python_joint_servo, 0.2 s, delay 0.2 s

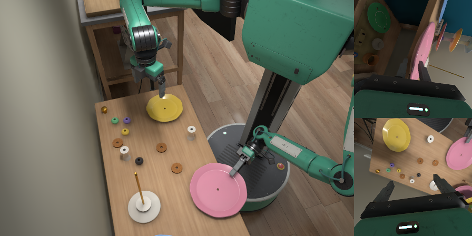R joints 77 67 -73 122 -91 97 -126, 476 -328 350, 0 0 -100, 0 100 0, 110. L joints 44 22 -122 105 -33 -92 28, 409 51 11, 90 -10 -42, 41 -5 91, 30. Torso joints 744. Base. Camera 956 170 1051, -48 -37 -79, -62 79 1
right.servo_j([1.352, 1.172, -1.269, 2.125, -1.590, 1.699, -2.203])
right.gripper.move(0.110)
left.servo_j([0.775, 0.387, -2.137, 1.830, -0.572, -1.602, 0.489])
left.gripper.move(0.030)
torso.move(0.744)
base.move(0.000, 0.000, 0.000)

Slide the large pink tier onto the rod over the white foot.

left.servo_j([0.767, 0.374, -2.141, 1.786, -0.614, -1.606, 0.509])
